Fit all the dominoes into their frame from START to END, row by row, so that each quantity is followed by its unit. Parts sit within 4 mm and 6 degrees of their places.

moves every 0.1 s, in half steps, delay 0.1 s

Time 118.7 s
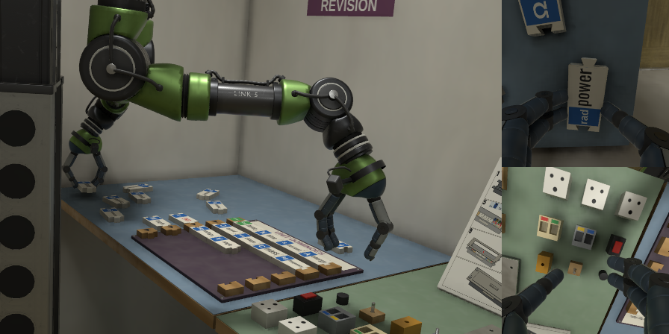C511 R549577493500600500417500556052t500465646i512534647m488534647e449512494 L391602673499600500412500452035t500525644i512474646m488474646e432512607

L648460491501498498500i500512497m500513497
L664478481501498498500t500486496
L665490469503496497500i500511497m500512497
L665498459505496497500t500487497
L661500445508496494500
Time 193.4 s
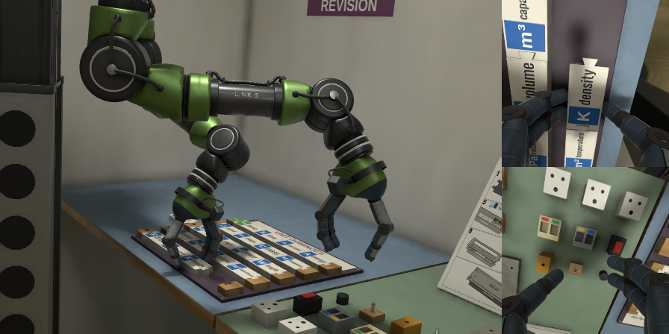C511 R549577492499600500417499556052t500465646i512534647m488534647e449512494 L479607543500600500419500441040t500528645i512471647m488471647e434512602

hold
hold
L497478501i500498500
L499458504t500504500i500495500m500497500
L510440526t500506500i500494500m500495500
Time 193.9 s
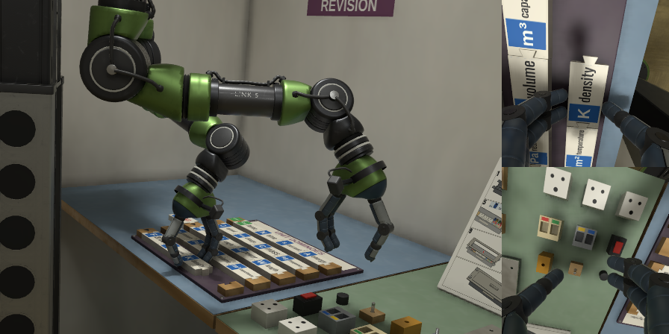C511 R549577492499600500417499556052t500465646i512534647m488534647e449512494 L479605543500600500419500441041t500528645i512470647m488471647e433512603

L525438559i500496500
L539452595t500504500
L549472621503500499500
L547488639
L541496646503500497500
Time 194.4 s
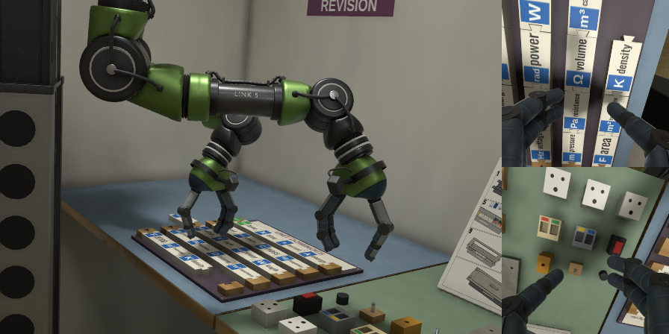C511 R549577492499600500417500556052t500465646i512534647m488534647e449512494 L486595559500600500419500441052t500535645i512466647m488466647e427512606

L527498650
L514500652502500494500
L496500654502500492500
L476500652505498491500
L453500647507498492500
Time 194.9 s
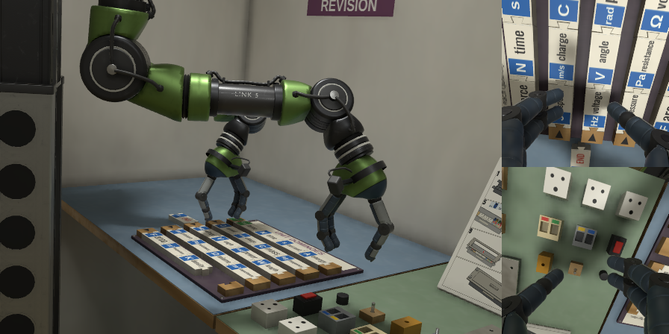C511 R549577492499600500417499556052t500465646i512534647m488534647e449512494 L491595592503600499419502441052t500535645i512466647m488466647e422511603

L431500635507500492500
L407502619508500496500
L392506600
L396516569504500506500
L414526544501500509500
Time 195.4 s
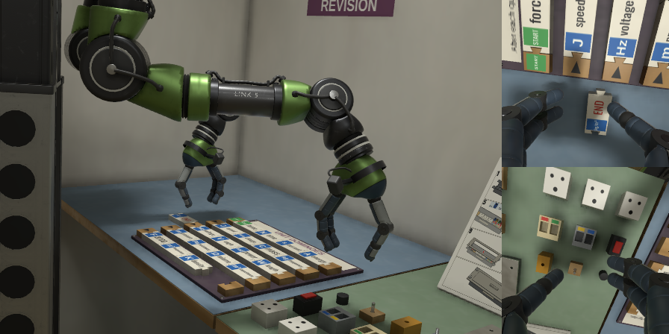C511 R549577493499600500417500556052t500465646i512534647m488534647e449512494 L474595618507600502420507440052t500535645i512466647m488466647e412509593

L447524521499500508500
L474514508
hold
hold
hold
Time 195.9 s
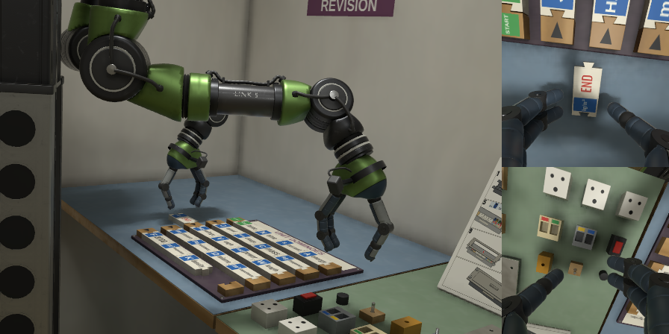C511 R549577493499600500417500556052t500465646i512534647m488534647e449512494 L465598622503600502420504440052t500535645i512466647m488466647e411508588

L498524499499500504500t500498501i500503500m500502500
L501546498496498507500t500496500m500504500
L501556498t500497500i500503500m500503500
L500550500t500495499i500504499m500504499
L500532500t500486497i500512498m500511498
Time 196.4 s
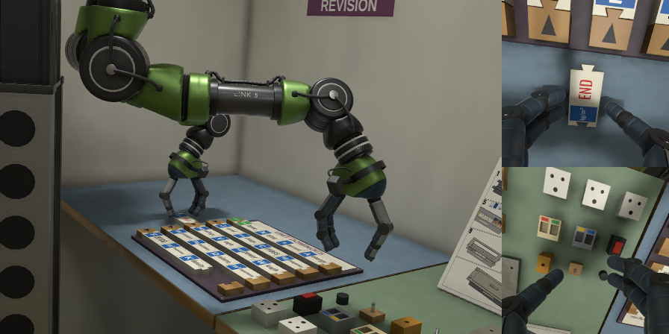C511 R549577492499600500417500556052t500465646i512534647m488534647e449512494 L466606621500600500420500440046t500532645i512469647m488469647e415510591

L500516500t500496500i500505500m500505500
Lt500501501i500504501m500503501
Lt500494499i500504499m500504499
Lt500484495i500511497m500511497
L498496499t500478492i500514495m500514495
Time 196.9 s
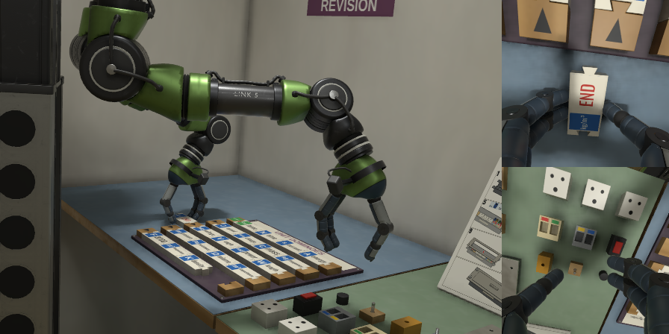C511 R549577492499600500417500556052t500465646i512534647m488534647e449512494 L466609621500600500420500440036t500527645i512474646m488474646e417510592

L499468496501500498500t500482494i500513496m500513496
L502438482503500497500i500514496m500514496
L512428443502500494500t500484495
L524434400m500513497
L534456368499502497500
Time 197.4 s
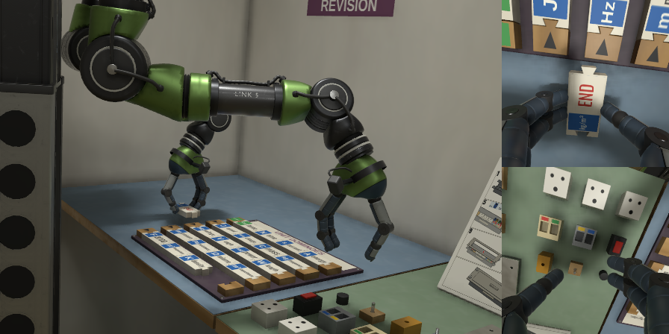C511 R549577493499600500417500556052t500465646i512534647m488534647e449512494 L467600616502600501420502440035t500525644i512474646m488474646e411509590

L539476353497502501500t500484496i500513497
L539490347497502503500t500485496
L540496345496502505500
L538498342
L539500340t500486496i500512497m500512497
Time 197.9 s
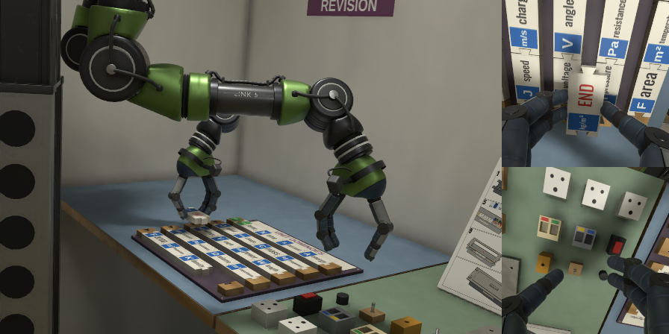C511 R549577493499600500417500556052t500465646i512534647m488534647e449512494 L476595586501600502419502441035t500525644i512474646m488474646e408509605

L539500340496500501500t500487496
L539498340m500511497
L539498340i500511497
L539500340496502501500t500488497
L538504342
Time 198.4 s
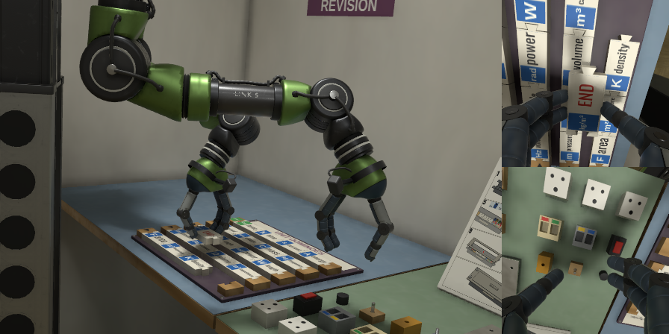C511 R549577492499600500417500556052t500465646i512534647m488534647e449512494 L485595552500600501419501441035t500525644i512474646m488474646e427512606

L539510348
L531526378
L520538412
L509534452498500499500
hold
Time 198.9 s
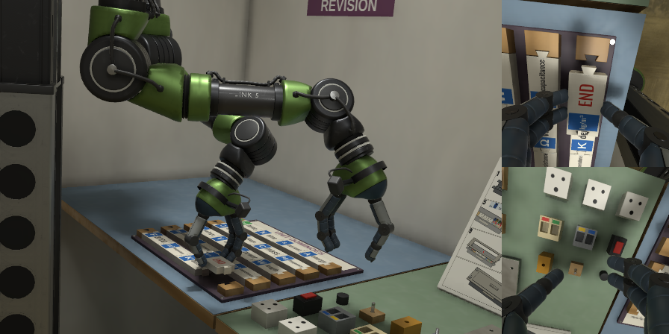C511 R549577492499600500417499556052t500465646i512534647m488534647e449512494 L492600526500600501419500442035t500526645i512474646m488474646e447511591

hold
hold
hold
hold
hold
hold
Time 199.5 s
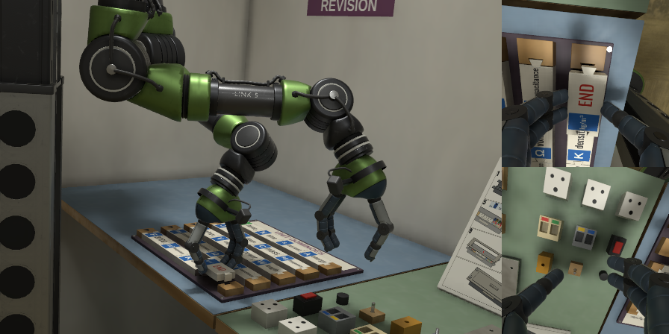C511 R549577492499600500417500556052t500465646i512534647m488534647e449512494 L492602525500600500418500442035t500526645i512474646m488474646e449510588

hold
L499502502
L500504500
L500508500
L500510500
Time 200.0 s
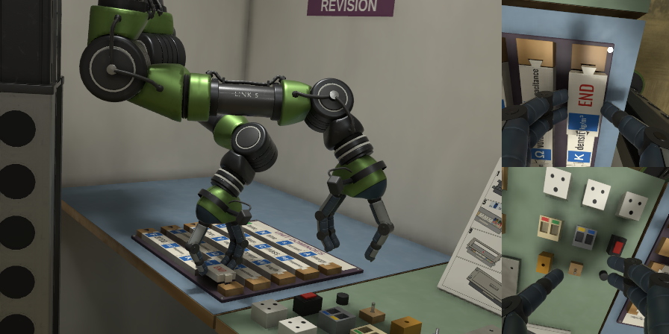C511 R549577492499600500417500556052t500465646i512534647m488534647e449512494 L492602525500600500419500442035t500526645i512474646m488474646e449510588

L497512501
L497516501t500491498i500508498m500508498
L497516501t500497499i500503499m500503499
L498516499t500501500i500499500m500499500
Lt500502500i500498500m500498500
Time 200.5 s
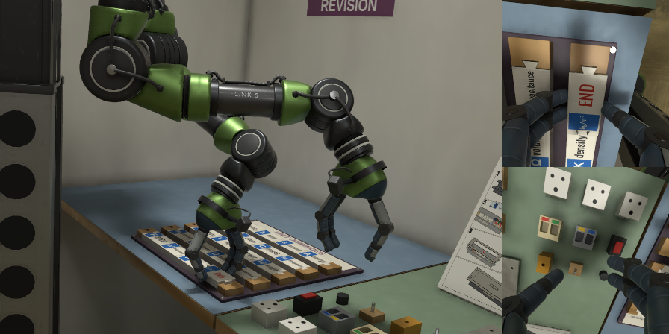C511 R549577492499600500417499556052t500465646i512534647m488534647e449512494 L492606525500600500419500442036t500527645i512473646m488473646e450509587

hold
hold
hold
L497478501
L497454501t500504500i500495500m500496500
L497426501t500506500i500494500m500495500
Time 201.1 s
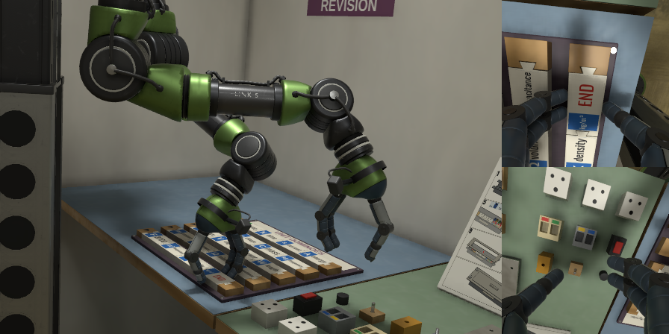C511 R549577492499600500417499556052t500465646i512534647m488534647e449512494 L492606524500600500419500442040t500528645i512472646m488472646e451509587

L497406501i500496500m500496500
L497388501t500510500i500491500m500491500
L497378501
L499388502
L499412504m500497500
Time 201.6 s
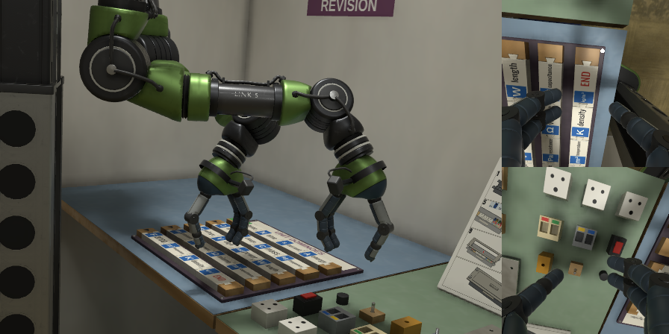C511 R549577492499600500417499556052t500465646i512534647m488534647e449512494 L492586524500600500419500442059t500539645i512462646m488463646e445511592

L499444502
hold
hold
hold
hold
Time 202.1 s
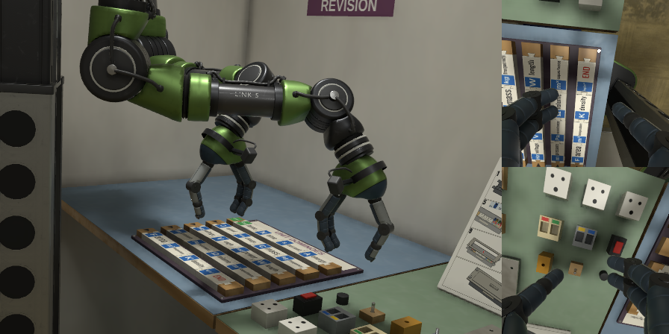C511 R549577492499600500417499556052t500465646i512534647m488534647e449512494 L492574525500600500419500442064t500541645i512460646m488460646e443511593

hold
hold
hold
hold
hold
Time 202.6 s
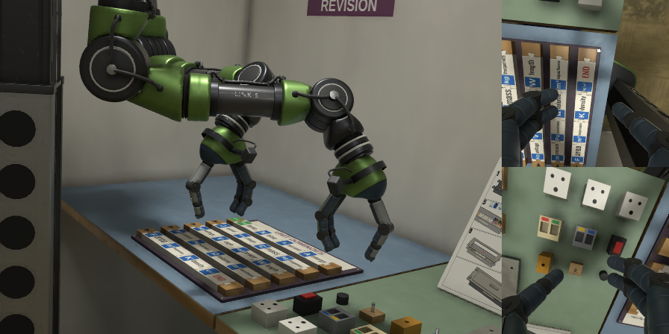C511 R549577492499600500417499556052t500465646i512534647m488534647e449512494 L492574525500600500418500442064t500541645i512460646m488460646e444511593

hold
hold
hold
hold
hold
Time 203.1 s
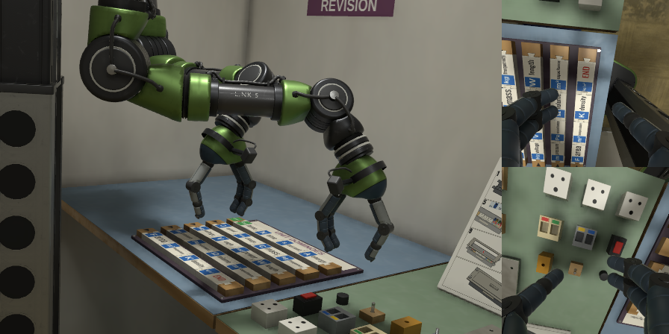C511 R549577492499600500417499556052t500465646i512534647m488534647e449512494 L492574525500600500418500442064t500541645i512460646m488460646e444511593

done
